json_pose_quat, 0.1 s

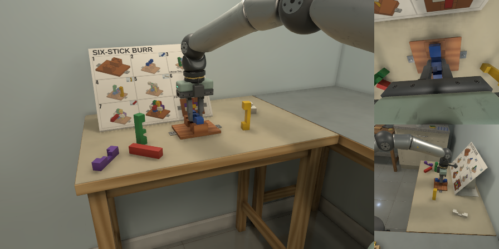R 733 183 49, 0 0 -100, -1 -100 0, 23. Camera -19 448 335, 89 -28 -37, -31 -95 -3
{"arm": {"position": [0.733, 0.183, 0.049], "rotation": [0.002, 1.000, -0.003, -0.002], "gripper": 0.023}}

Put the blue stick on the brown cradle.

{"arm": {"gripper": 0.044}}
